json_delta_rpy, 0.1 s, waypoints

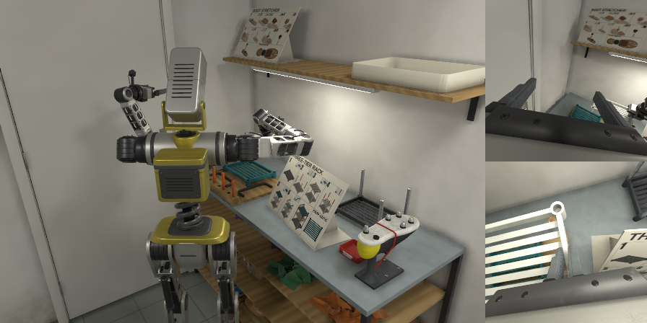R 527 -359 257, 29 -41 -87, -81 -58 0, 10. L 491 220 575, 90 -43 -7, -43 -90 -7, 110. Base. Camera -1224 -275 914, 92 5 -38, 4 -100 -3

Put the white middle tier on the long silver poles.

{"right": {"position": {"x": -42.2, "y": -42.7, "z": 55.0}, "rotation": {"roll": 0.2, "pitch": 0.1, "yaw": -0.6}, "grip": 0.00}, "left": {"position": {"x": 0.5, "y": -0.1, "z": 0.0}}}
